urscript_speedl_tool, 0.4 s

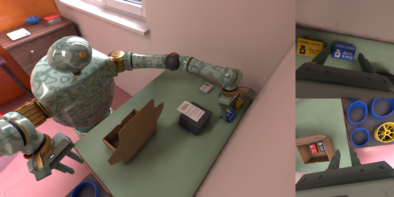R -269 503 163, 31 95 -3, -63 17 -76, 29. L 379 651 457, 23 95 -23, -72 0 -70, 87. Base. Camera 686, -4 75 66, 100 6 0

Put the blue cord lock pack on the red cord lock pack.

speedl(in_tool([0.000, 0.000, 0.000, 0.00, 0.00, 0.00]), a=5) # right
rq_move(187) # right
speedl(in_tool([-0.013, -0.002, 0.033, 0.00, 0.02, 0.00]), a=5) # left
rq_move(61) # left
set_base([0.000, 0.000, 0.000])
